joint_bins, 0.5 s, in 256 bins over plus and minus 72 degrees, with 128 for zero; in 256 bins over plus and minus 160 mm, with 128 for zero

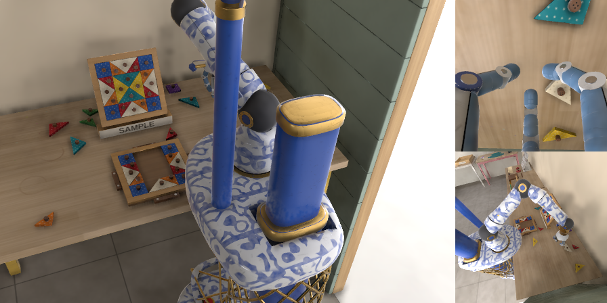R joints -24 56 -48 97 52 54 -15, 540 -74 68, -2 2 -100, 86 -51 -3, 31, tips 0 -24 147, 20 12 146, -21 12 147. Torso joints 576. Base. Camera -840 502 1107, 68 -31 -67, -39 -92 4

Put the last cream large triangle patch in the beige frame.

146 142 131 99 126 138 128 56 128 128 128 128 128 128 128 128 128 128 128 128 128
